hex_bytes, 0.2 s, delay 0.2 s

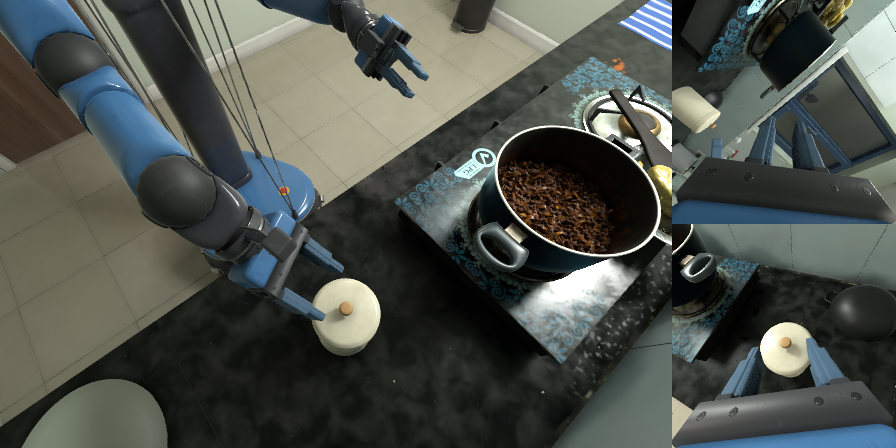R -22 446 127, 66 70 -27, -36 -3 -93, 61. L 134 402 488, 52 7 -85, 54 -80 27, 26. Camera 1510, -1 89 46, 100 1 0

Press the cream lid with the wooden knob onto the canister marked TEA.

7E17FD7348008008005A4800800800800800800B82
